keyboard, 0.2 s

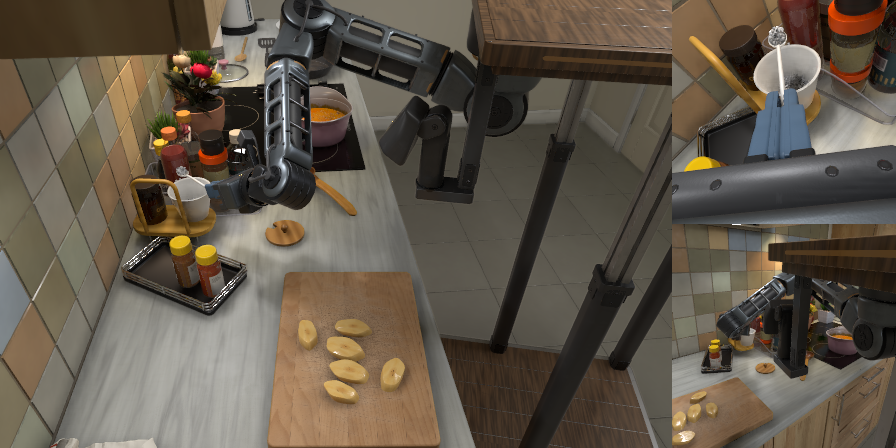R -239 551 814, -72 42 55, 63 9 77, 4. Camera 1604, 0 62 79, 100 0 0

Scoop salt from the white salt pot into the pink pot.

> r23 x4
